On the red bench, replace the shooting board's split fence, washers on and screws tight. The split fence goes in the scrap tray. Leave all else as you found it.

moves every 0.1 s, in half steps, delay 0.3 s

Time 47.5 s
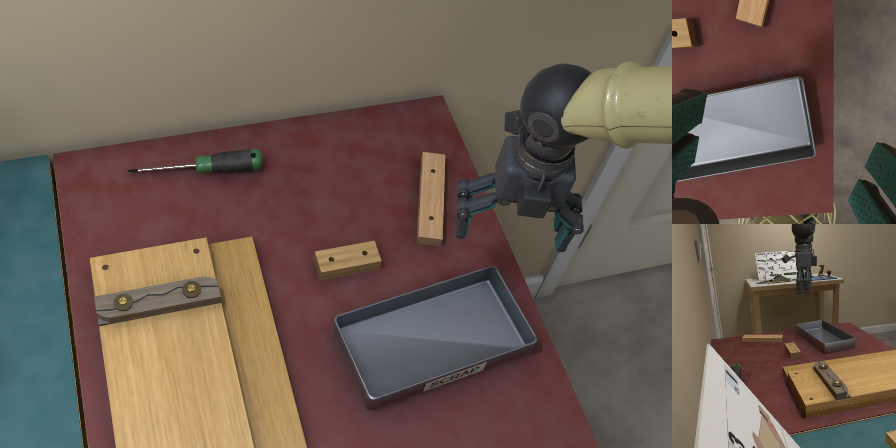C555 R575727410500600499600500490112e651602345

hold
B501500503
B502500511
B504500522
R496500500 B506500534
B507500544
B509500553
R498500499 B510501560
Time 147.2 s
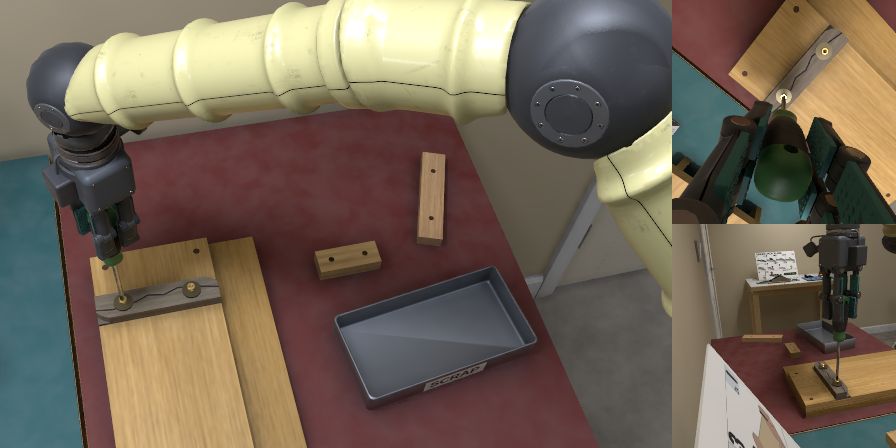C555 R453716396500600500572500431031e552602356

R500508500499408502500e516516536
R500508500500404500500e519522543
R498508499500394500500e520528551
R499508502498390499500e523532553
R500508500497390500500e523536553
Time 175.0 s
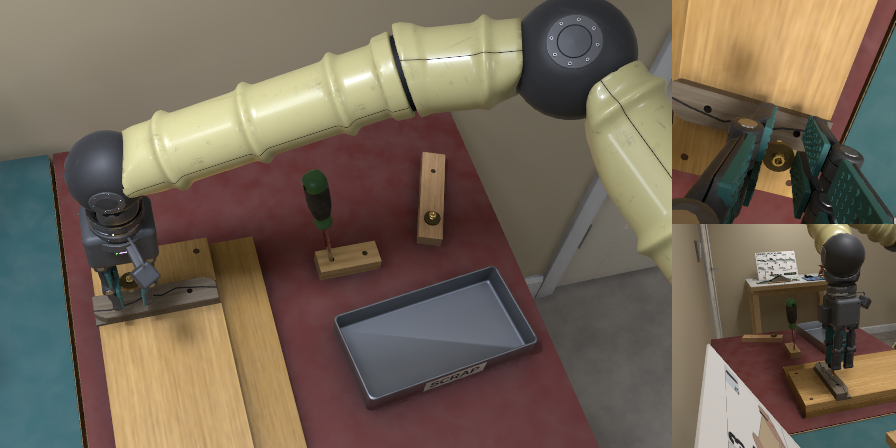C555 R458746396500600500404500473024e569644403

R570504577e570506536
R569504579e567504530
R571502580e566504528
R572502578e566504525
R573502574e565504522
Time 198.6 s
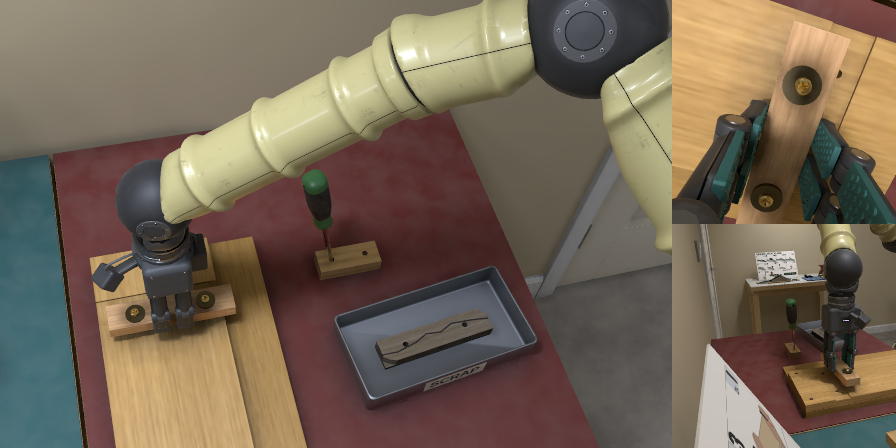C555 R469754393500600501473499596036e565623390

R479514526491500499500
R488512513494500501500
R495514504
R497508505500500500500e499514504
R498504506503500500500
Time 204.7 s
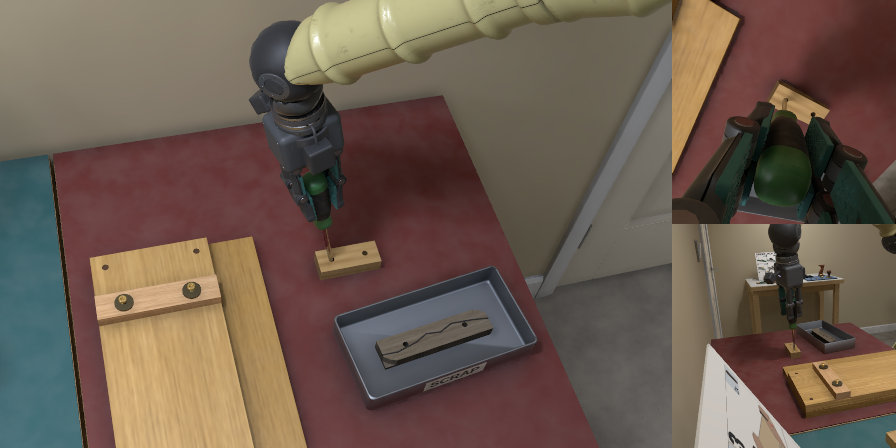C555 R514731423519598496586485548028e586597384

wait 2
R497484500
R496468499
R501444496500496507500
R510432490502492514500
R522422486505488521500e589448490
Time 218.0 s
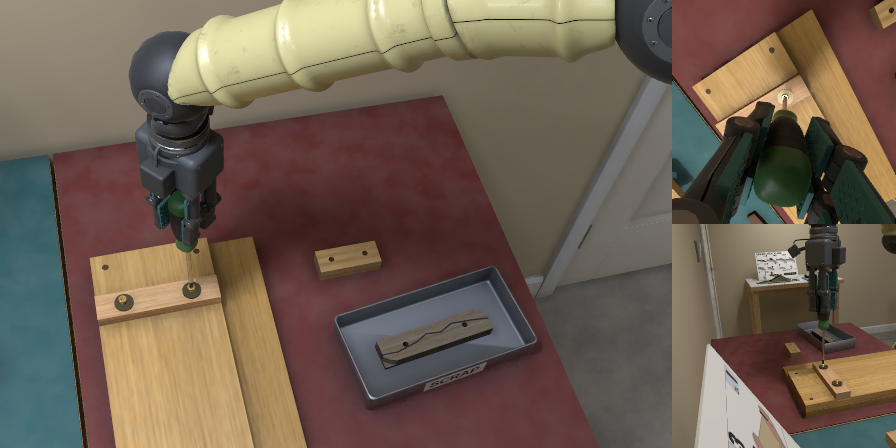C555 R475717403499600500582501443027e569593365

R499500502500394500500
R498500503500392500500
R500498500500392500500e533532560
R501498496500394500500
R500500500500394500500e528538554
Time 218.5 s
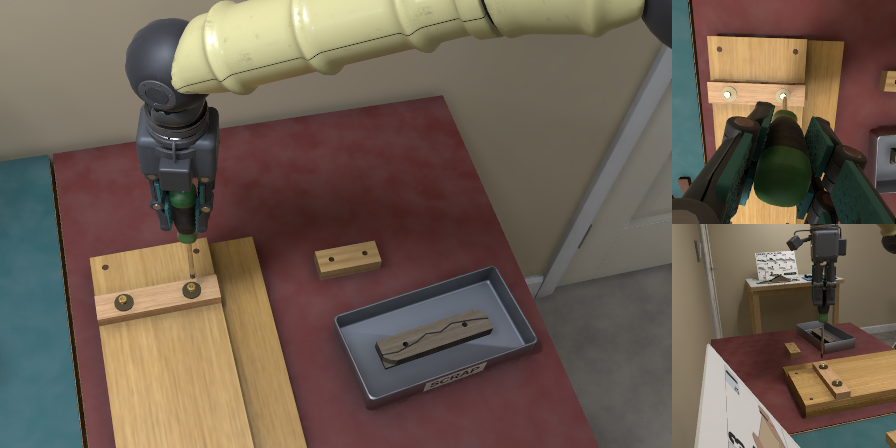C555 R475713403500600500600500501027e576594373

R499500502501392498500
R500500500501390498500e524542552
R500500497500392500500
R500500500500394500500
R500500500500392500500e519542538
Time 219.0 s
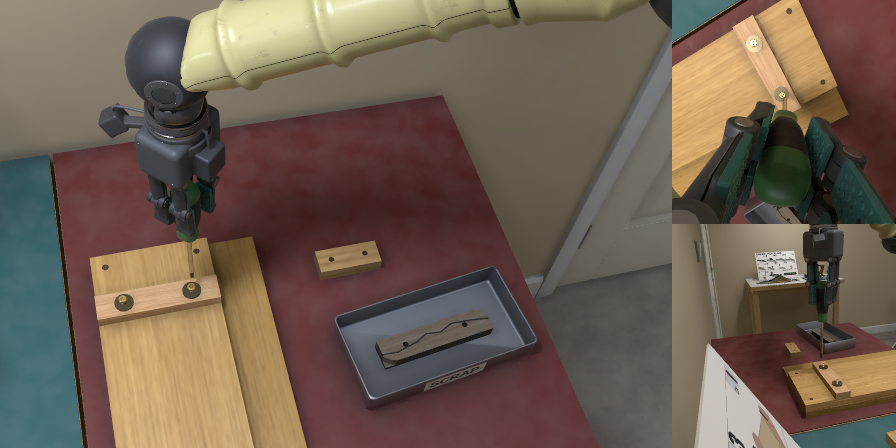C555 R475713403500600500549500587027e583604388

R500500497500392500500
R500500500500392500500e514542535
R500500500501394498500
R500500500501396498500e510540527
R500500497500396500500
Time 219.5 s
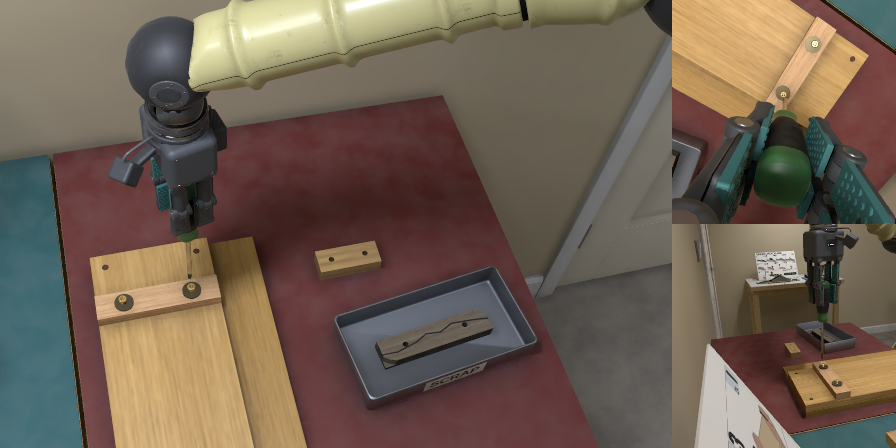C555 R475713403500600500441500581027e589615400

R501500498500396500500
R500498500500398500500e508532520
R500500500500398500500
R500502500500398500500e506534519
R501502498500396500500
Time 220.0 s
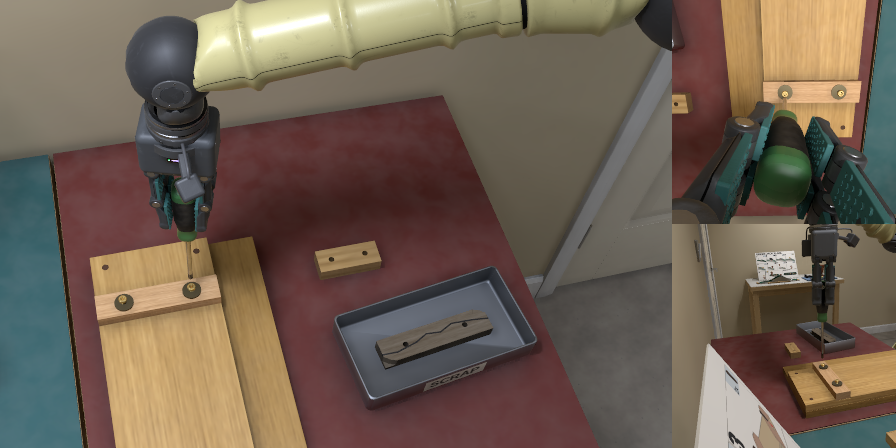C555 R475712403500600500400500493027e592625407

R498498499500420500500e503526512
R498498499500462500500
hold
hold
hold
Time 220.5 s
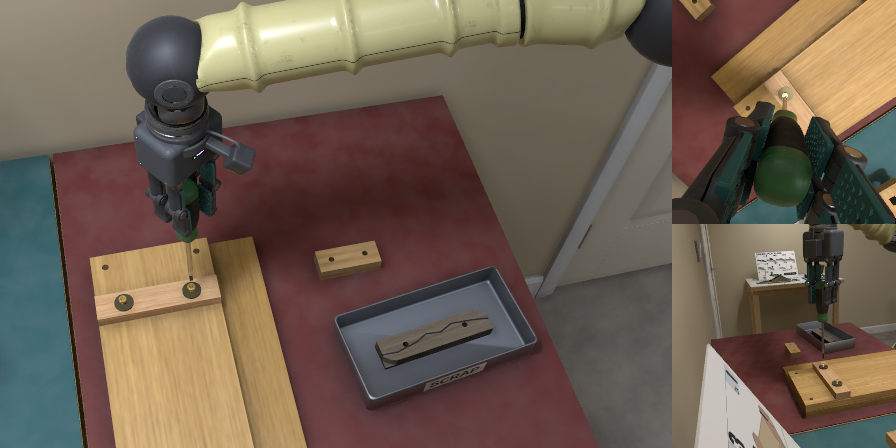C555 R475713403500600500440500420027e593633412

hold
hold
R500498497
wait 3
R500510500
R500522500501498498500
R500526500
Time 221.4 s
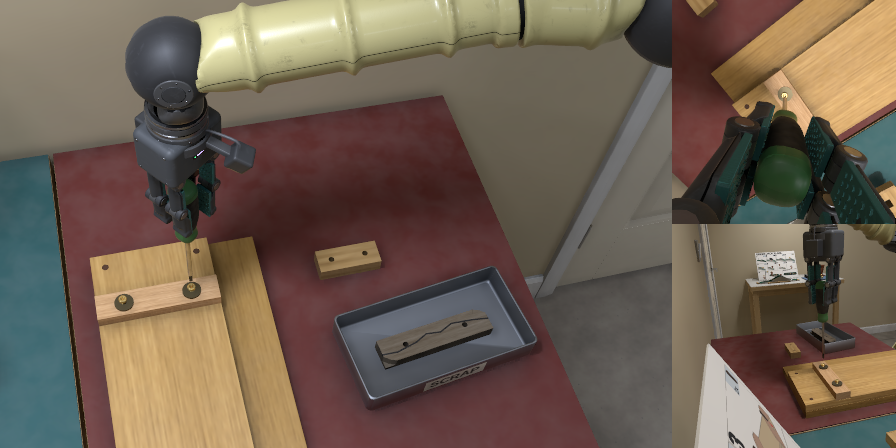C555 R475713403500600500440500420027e593634412

R500522500500508500500
R501512498500544503500e498496499
R501508498500584500500e496484492
R500508500500600500500e492476487
R498508499500604500500e490472483
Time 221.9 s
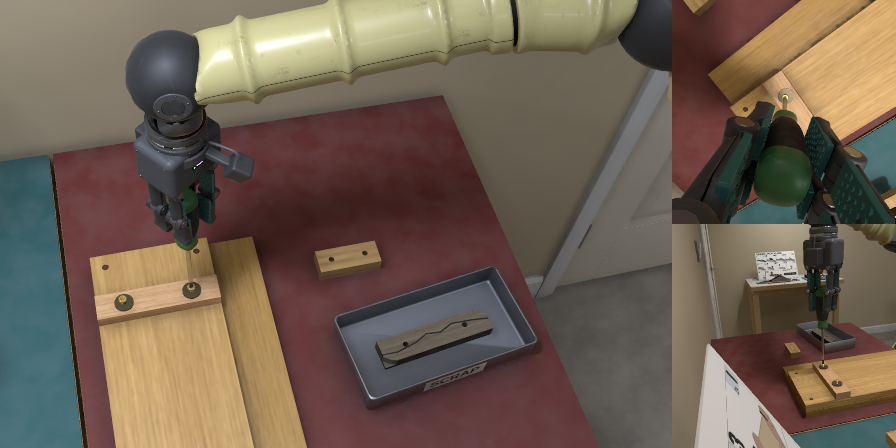C555 R475717403500600500439500421027e593635412

R498508499500606500500e490470480
R498508499500604500500e490468480
R498508499500604500500e490468480
R498508499502604501500e489466477
R498508499502606501500e487464473
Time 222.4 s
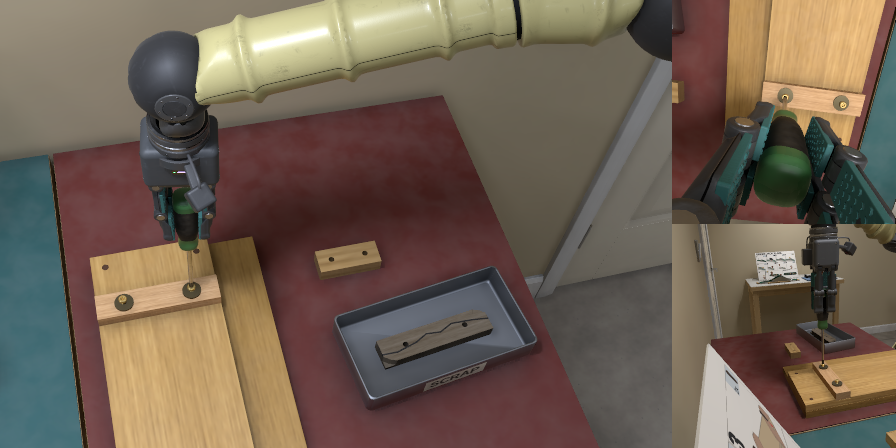C555 R475717403500600500400500499027e591628408

R498508499502608501500e484462471
R499508502500608500500e483462468
R499508502501610498500e480460463
R500508500503610500500e478460462
R498508499503610500500e476458458
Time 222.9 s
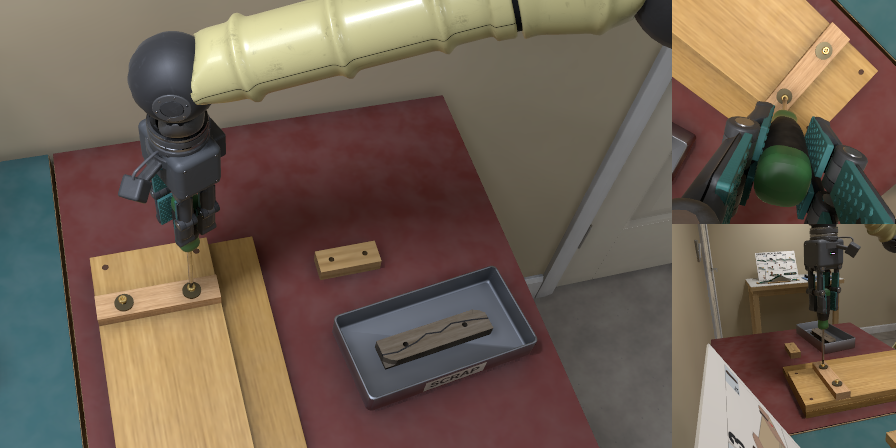C555 R475717402500600499446500584027e588619402

R500508500501608498500e471460455
R500508500501610498500e469460451
R500508500501612498500e467460447
R500508500501610498500e465462443
R500508500501610498500e461466440
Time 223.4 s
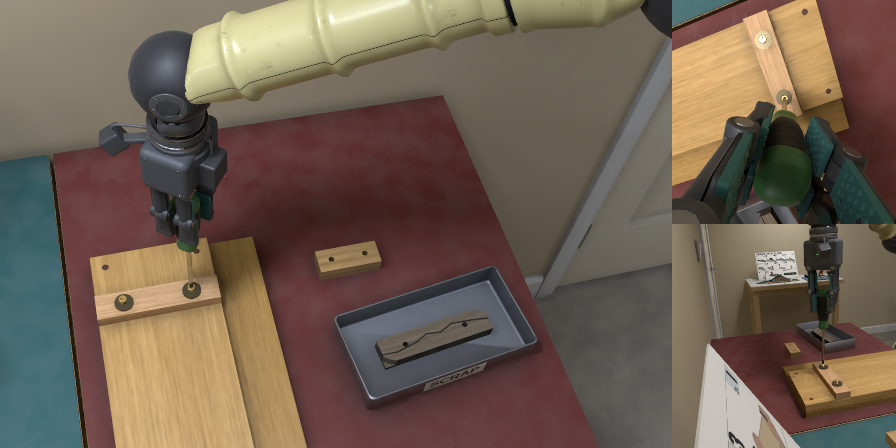C555 R475717403499600499545501589027e584608392

R498508499502610497500e459468437
R498508499502610497500e456470434
R500508500501610498500
R503508500501610498500
R501508498501608498500e456482431
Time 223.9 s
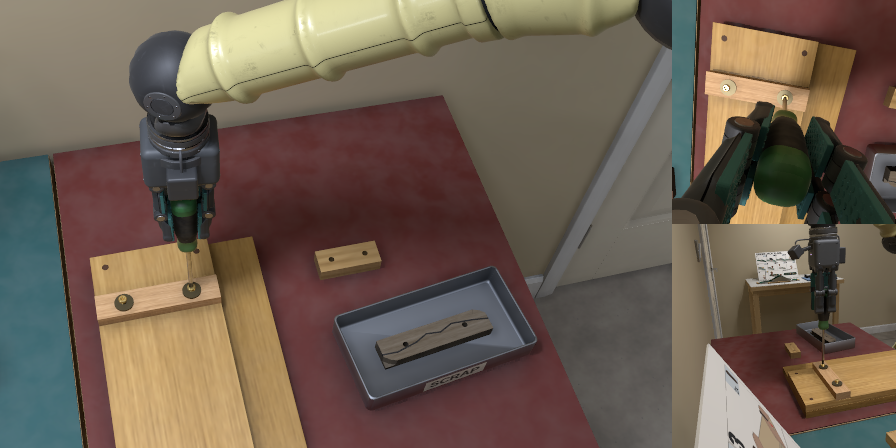C555 R475717403499600499600501505027e576598378

R500508500501610498500e454488430
R500508500501610498500e452492429
R501494498501572498500e470490449
R501472498501510498500
R501466498501456498500
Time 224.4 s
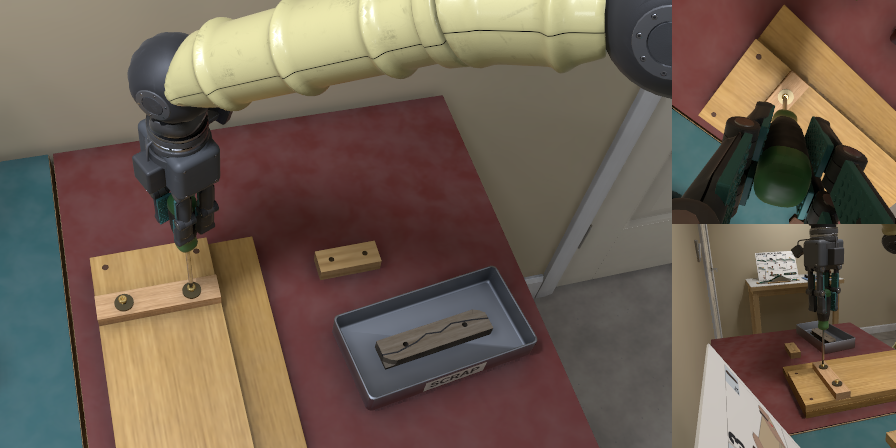C555 R475717403499600500555500416027e565592360

R503482500501420498500
R502498501500404500500e537512561
R499502502498402499500
R500500500498400499500e537520566
R500498497500402500500
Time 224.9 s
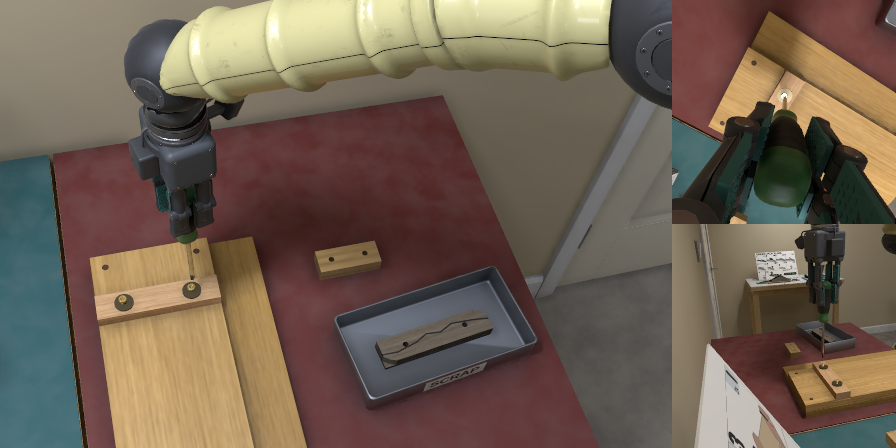C555 R475713402500600501557501418027e566590358

R501498498500402500500e534526559
R500500500500400500500
R500500500500400500500e531532556
R500500500500400500500
R500500497500400500500e526536550
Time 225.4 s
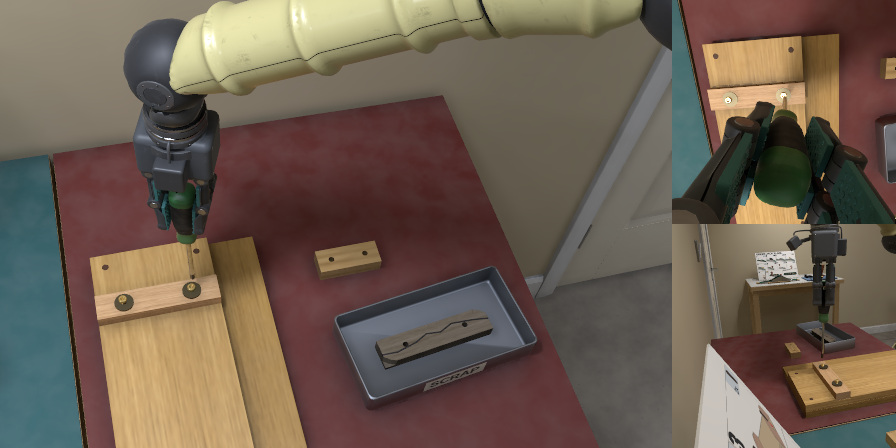C555 R475713402500600500600500500027e576595375

R500500497500402500500
R500500500500402500500e521536542
R500500500500400500500
R500500500501400498500e516538539
R501500498501400498500
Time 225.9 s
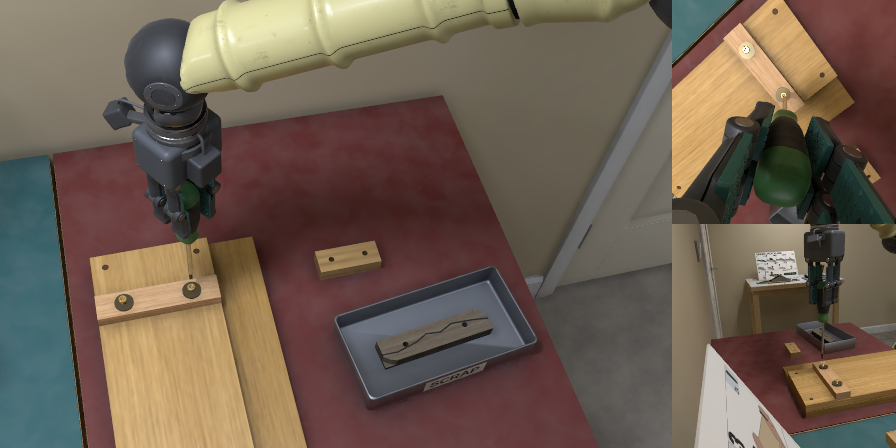C555 R475713402500600500564500577027e584604389

R501500498500428500500
R500500500500468500500
hold
hold
R500500497500500500500
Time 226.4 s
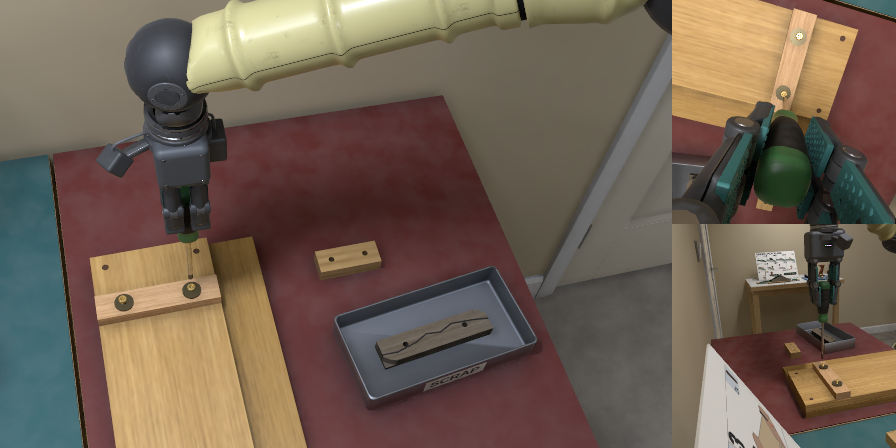C555 R475713403500600500472500596027e588613399

R502510497500494500500
R502520497500488500500e502518511
R500526497
R500522500499506502500
R498510499499546502500
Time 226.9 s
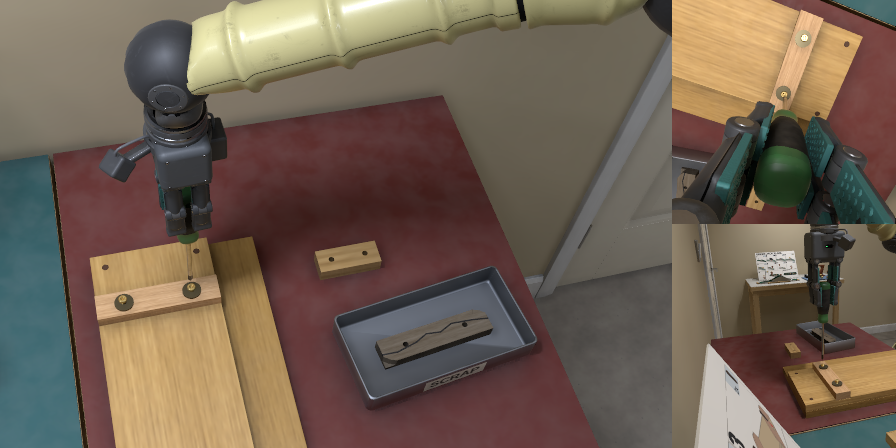C555 R475714402500600500467500595027e588614399

R500508497500586500500e484472474
R500508497500604500500e480466466
R498508499500608500500e476462461
R498508499498608499500e473464456
R498508499498608499500e470464452
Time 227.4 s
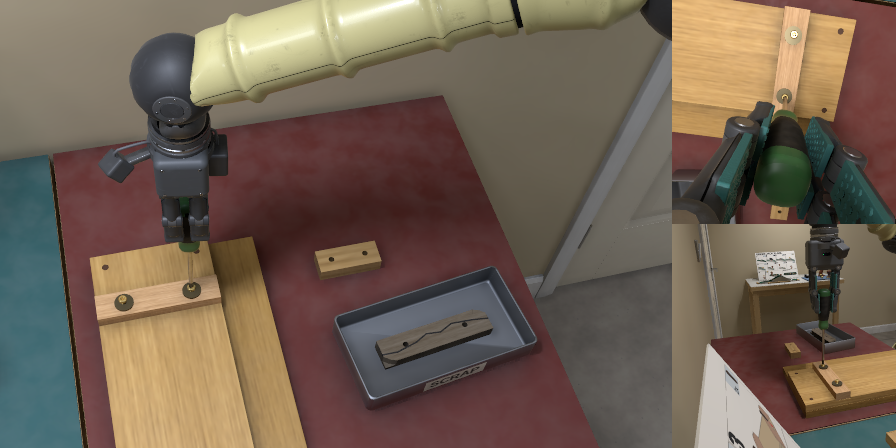C555 R475717402500600500488500599027e586613397

R498508499500610500500e468464448
R498508499501610498500e467466447
R500508500500608497500
R500508500498608499500
R500508500501610498500e459472437
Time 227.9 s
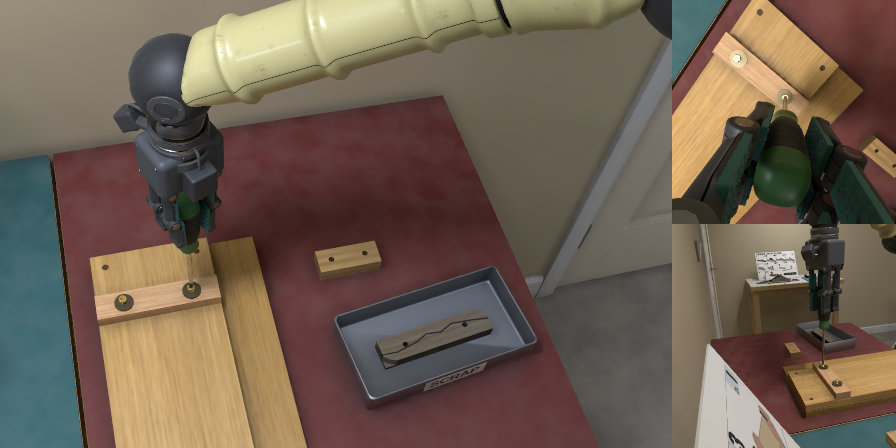C555 R475717402499600500584501554027e580603385

R500508500501608498500
R502508501500608497500
R502508501500610497500
R501508498500610497500e452488429
R501508498500608497500e454494433
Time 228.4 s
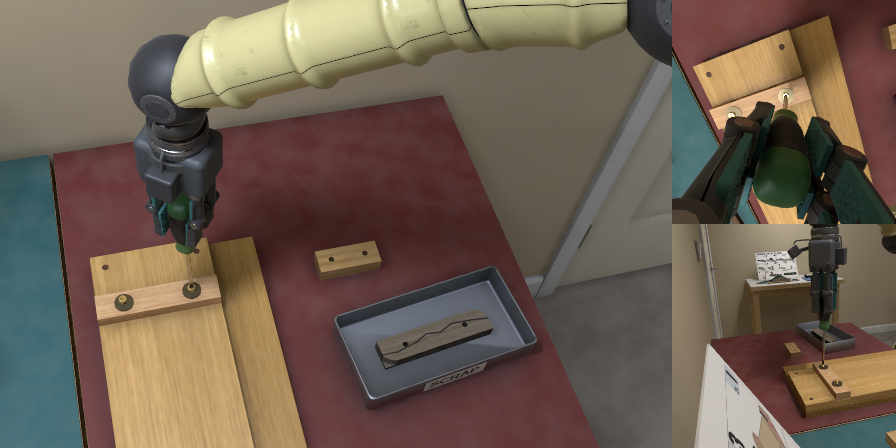C555 R475718402499600500593501464027e572594370

R501508498500608497500e451498431
R501504498500598497500e455500436
R502486497500548497500
R502468497501488496500
R503470500500436497500
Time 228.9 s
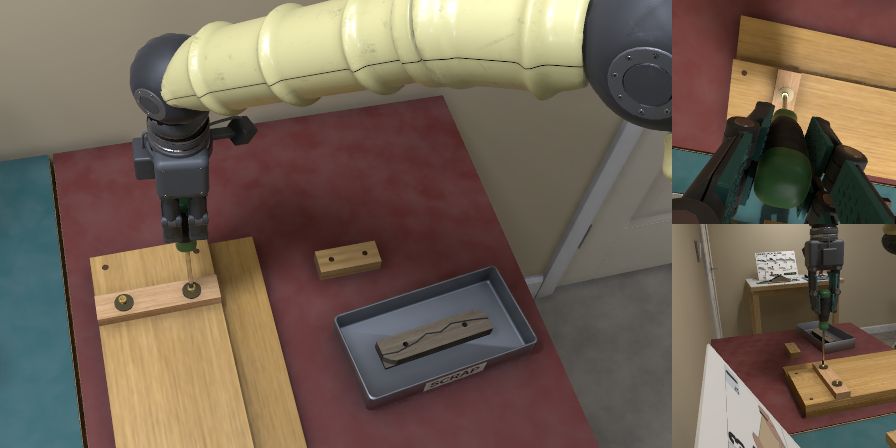C555 R475718403498600500507500400027e561591352

R502488501500404500500e543498560
R500500503500394500500e546506573
R499500502500394500500
R500498497500392500500
R501498498500394500500e540522568
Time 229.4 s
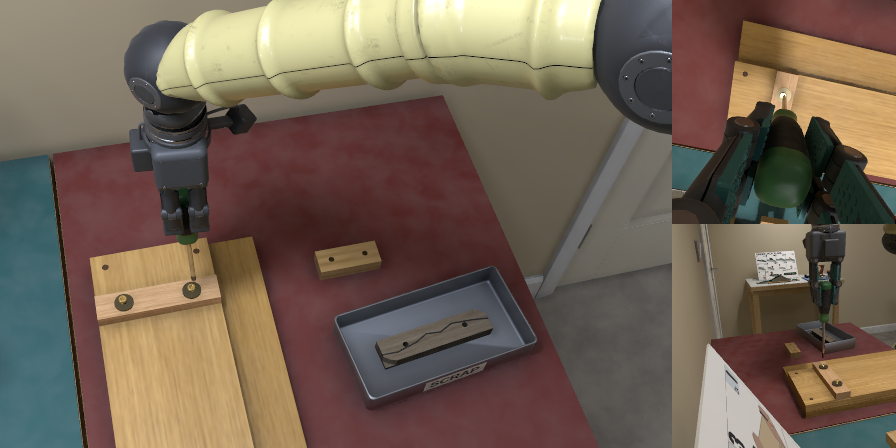C555 R475713402500600500519500402027e564589353

R500500500500392500500
R500502500500392500500e536530567
R500500500500394500500
R501498498500394500500e531534559
R501498498501392498500
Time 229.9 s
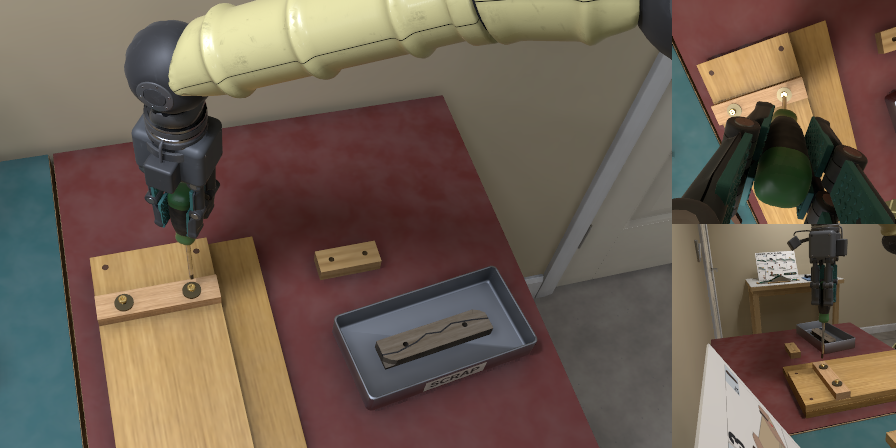C555 R475713402500600500597500477027e575594372

R500500500500392500500e526540553
R498502499500392500500
R500500500500390500500e522542548
R501500498500392500500
R500500500500392500500e520542541
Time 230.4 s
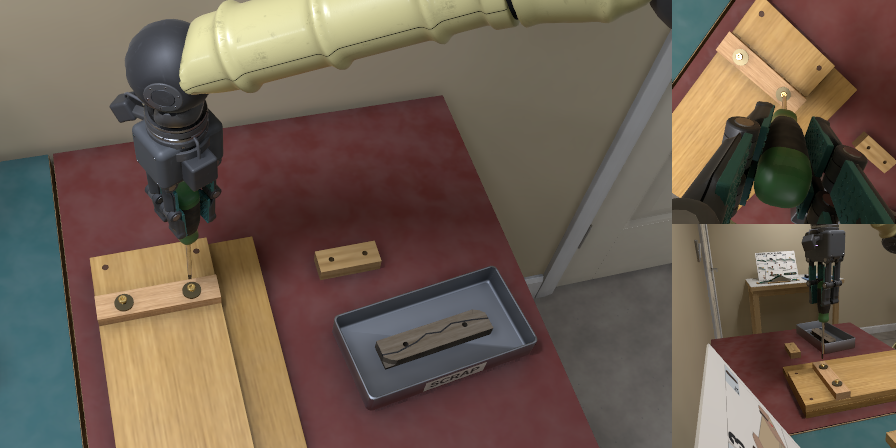C555 R475713402500600500577500564027e583603388

R500500500501390498500
R500500500501392498500e514542535
R500500497500392500500
R500500500500392500500e513540529
R501500498500392500500
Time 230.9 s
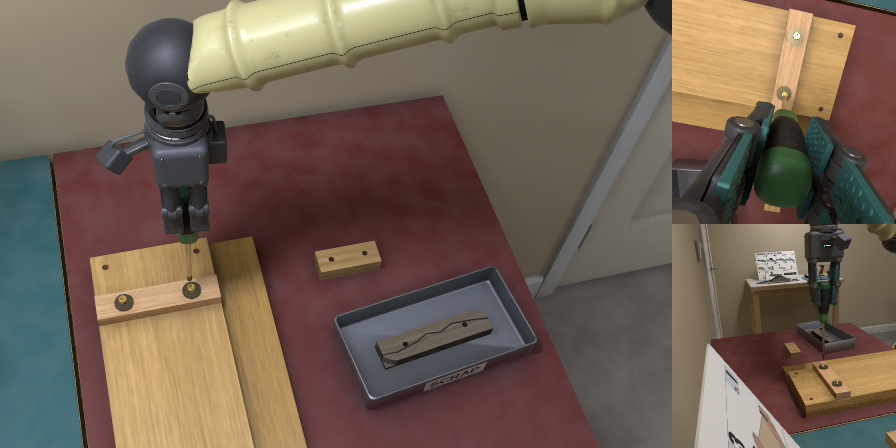C555 R475713403500600500472500596027e588614399

R500500500500402500500e511534523
R498498499500438500500
R501500498500478500500
hold
hold
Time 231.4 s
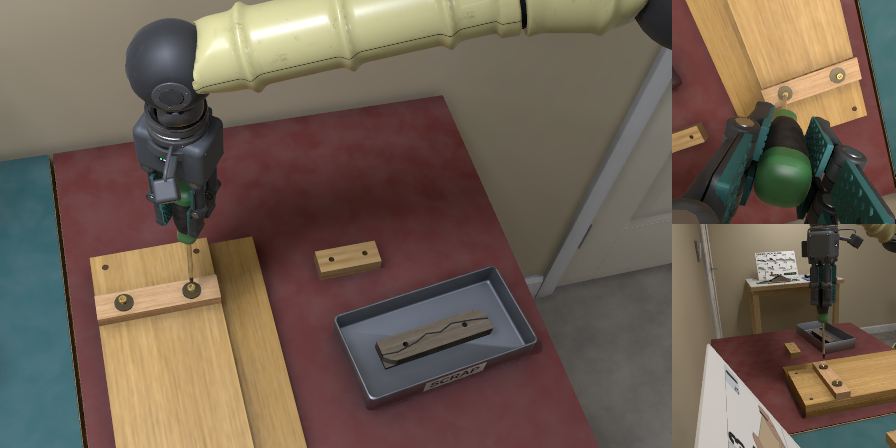C555 R475713402500600500404500527027e592625407

R498512503500494500500
R497524505500486500500
R498526503
R500520500502504501500
R501510498502544501500e496494495
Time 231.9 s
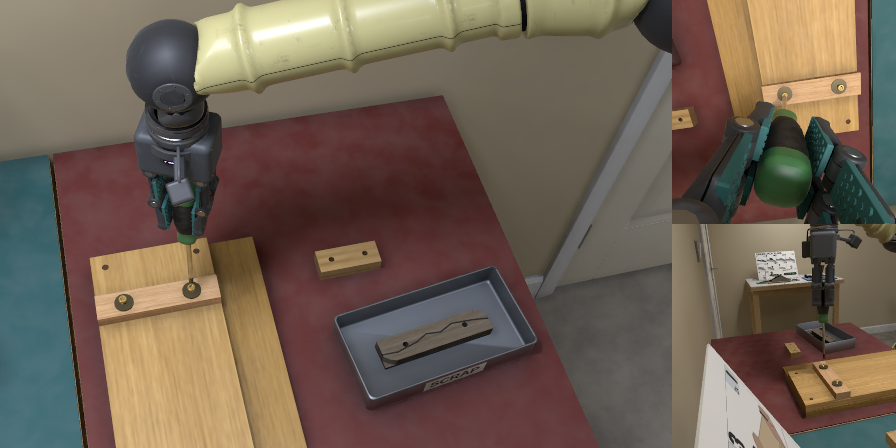C555 R475714403500600500401500515027e592626408

R501508498500584500500e495480487
R501508498498600499500e491472481
R501508498500604500500e489466477
R500508497500608500500e485462472
R500508497500610500500e485462470
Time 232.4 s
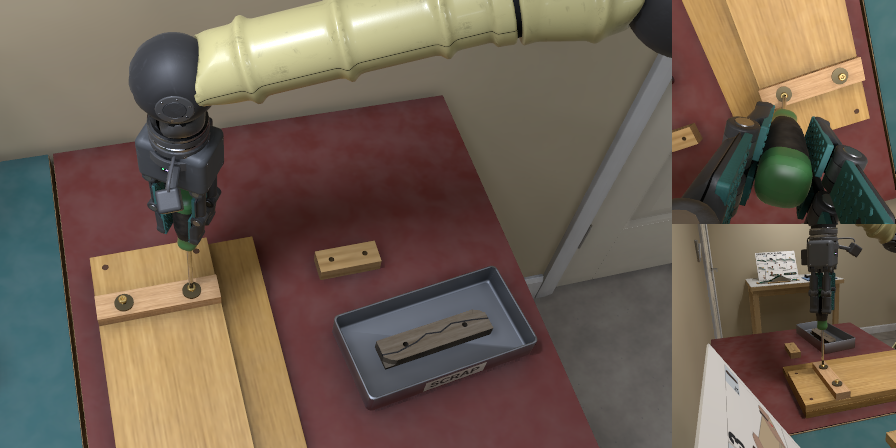C555 R475718403500600500406500534027e591626407

R500508497500610500500e482462467
R500508497500608500500e481460464
R500508497500610500500e476460461
R500508497500610500500e474460457
R500508497498608499500e472462453
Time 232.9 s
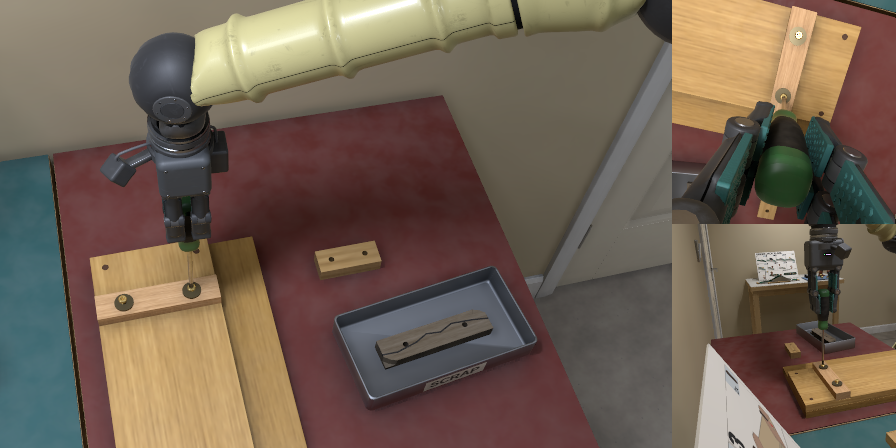C555 R475718403500600500489500599027e587615399

R498508499498610499500e469464451
R498508499500612500500e467464450
R498508499500610500500e465464446
R498508499500610500500e461466440
R498508499501610498500e461470438
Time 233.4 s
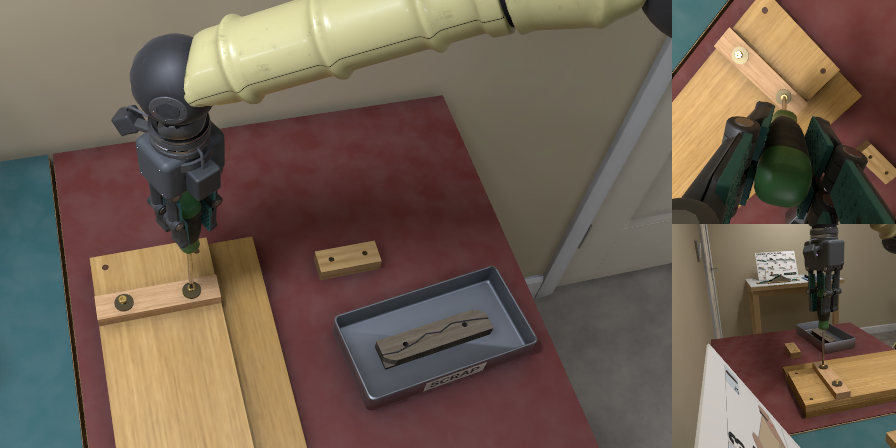C555 R475718402499600500580501560027e582605388

R500508500501612498500
R500506500500606500500
R500490500501560498500
R500470500502498497500e507488493
R502468501501446498500
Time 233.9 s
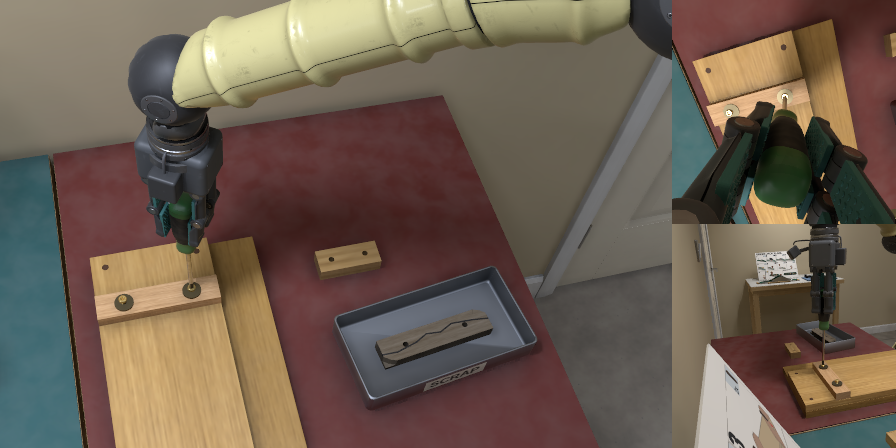C555 R475718402499600500592501461027e573596372

R503484502500410500500
R500498503500396500500e535530562
R497502500501392498500
R498500499501390498500e531536559
R500498497500392500500
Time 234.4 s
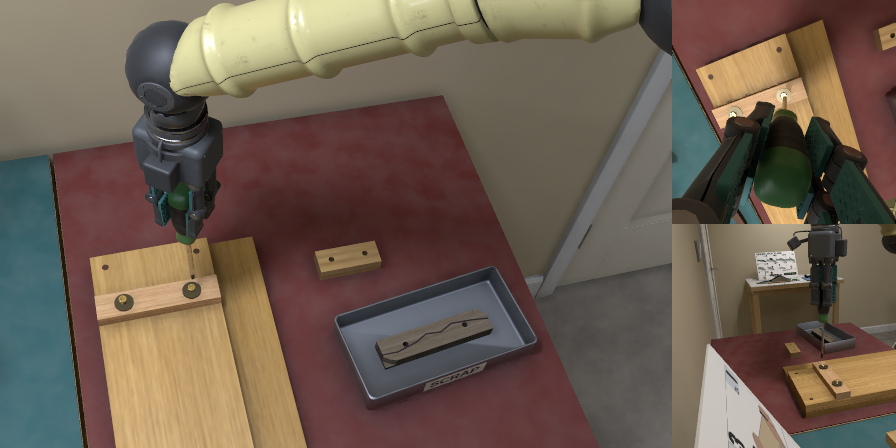C555 R475713402500600501596500473027e575594373

R501500498498394499500
R500502500498392499500e526542550
R498500499500390500500
R500500500500394500500e521542542
R500500500501392498500
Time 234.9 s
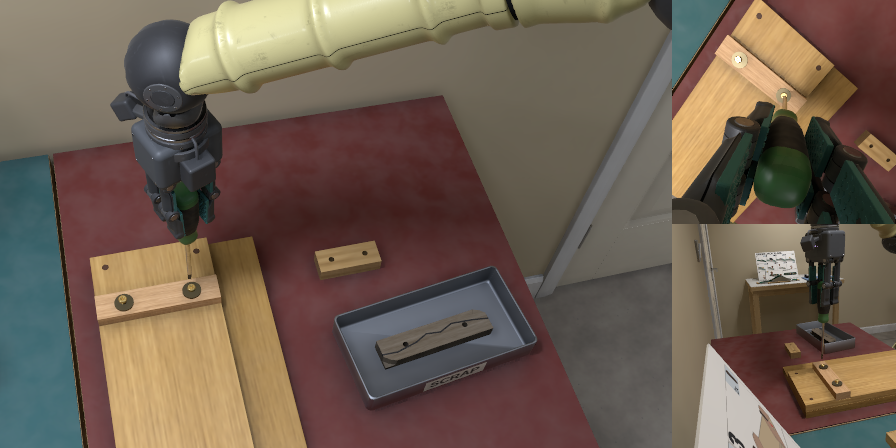C555 R475713402500600500572500569027e583604388

R500500500500390500500e518542537
R498500499500392500500
R501500498500392500500e514540532
R498498499500394500500
R498500499500396500500e511538525
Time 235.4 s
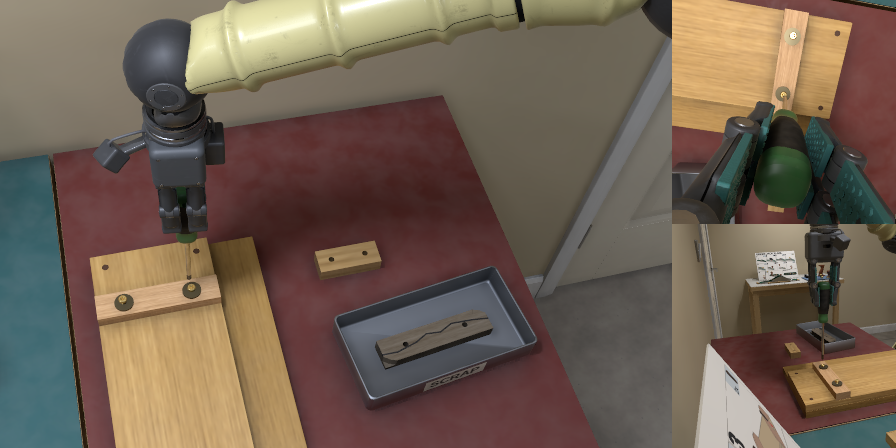C555 R475713403500600500486500599027e588615400

R500500500500398500500
R500500500502398501500e509534521
R500500497502396501500
R500500497501396498500e504534518
R500500500501398498500
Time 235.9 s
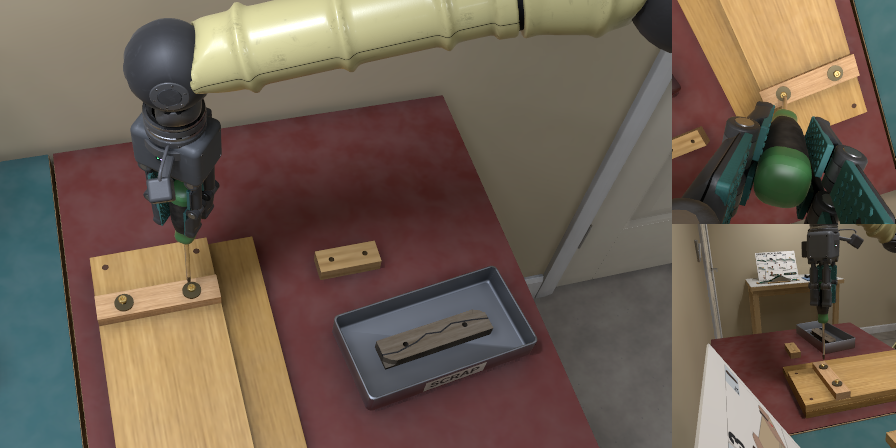C555 R475713403500600500408500540027e591625407

R500500500500398500500
R500500500500416500500e506524512
R500500500500458500500
R498500499
hold
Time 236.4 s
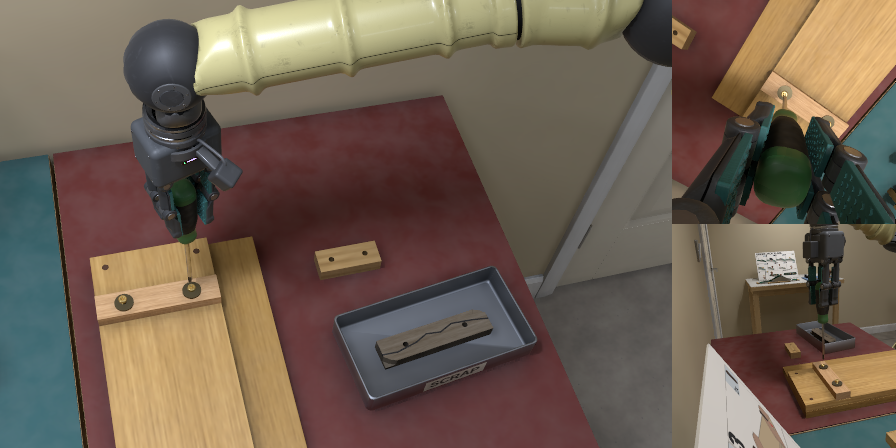C555 R475713403500600500423500436027e593634411

hold
hold
hold
R500510503500494500500
R500522503500490500500
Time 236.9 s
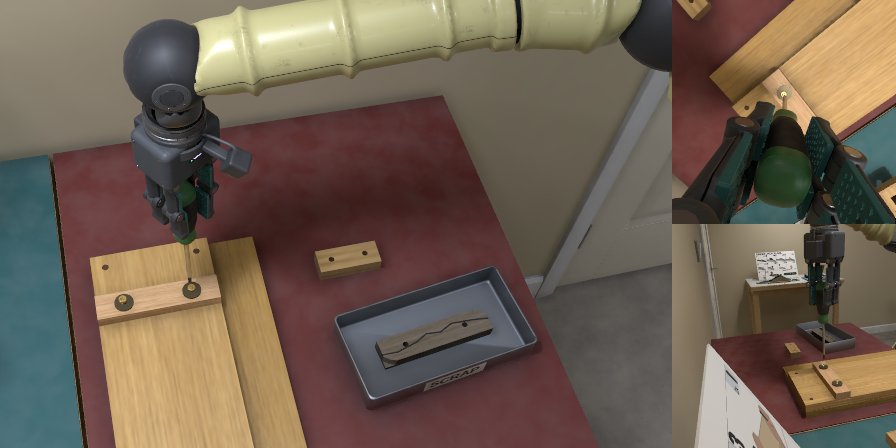C555 R474713402500600500436500423027e593636412

R500526503
R500522500500506500500
R501512498500544500500e497498498
R501508498500582500500e496484492
R501508498498600499500e494476488
